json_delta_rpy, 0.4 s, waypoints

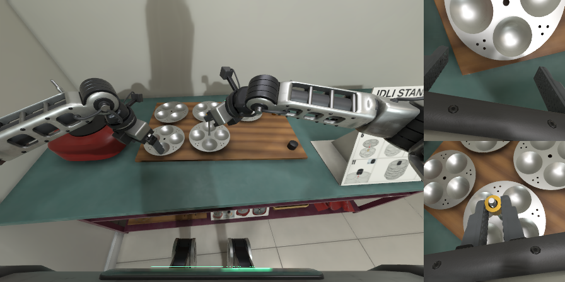R 486 5 142, 49 53 -69, 74 -68 0, 18. L 419 222 75, 16 -8 -98, -43 -90 0, 110. Base. Head 0 50. Camera 117 0 452, 64 0 -77, 0 -100 0

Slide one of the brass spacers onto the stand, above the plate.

{"right": {"position": {"x": 0.2, "y": -0.4, "z": -67.6}, "grip": 0.00}, "left": {"position": {"x": 0.4, "y": 0.0, "z": 0.2}}, "base": {"forward": 0.2, "left": 0.0, "turn_left": 0.0}}
